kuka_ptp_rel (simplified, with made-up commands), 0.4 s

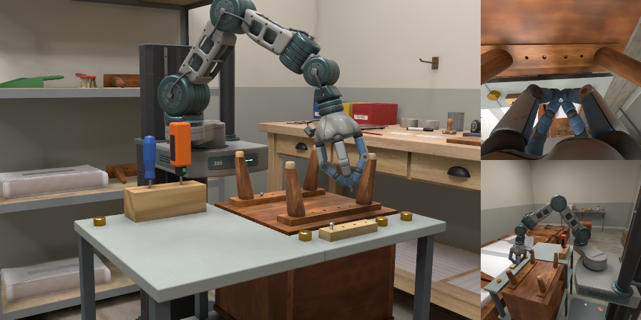R joints 48 -75 30 99 2 34 -20, 609 84 100, 28 11 -95, 67 69 27, 5, tips 0 -11 157, 11 0 157, 0 13 157, -13 0 157. Torso joints 578. Base. Camera 1450 -780 321, -82 55 -15, 55 83 0

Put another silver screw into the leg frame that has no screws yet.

PTP_REL {A1 -9.38, A2 3.97, A3 4.12, A4 -5.48, A5 -0.46, A6 13.70, A7 5.72}
GRIP(0.0)
